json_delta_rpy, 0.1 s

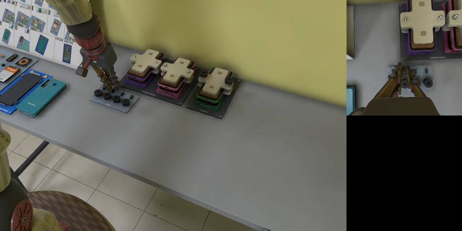R 573 289 34, 24 4 -97, 14 -99 0, 11. Base. Camera 23 -338 744, 56 39 -73, 56 -83 -2

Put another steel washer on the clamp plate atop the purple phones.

{"arm": {"position": {"x": -0.5, "y": 0.7, "z": 0.0}, "grip": 0.13}}
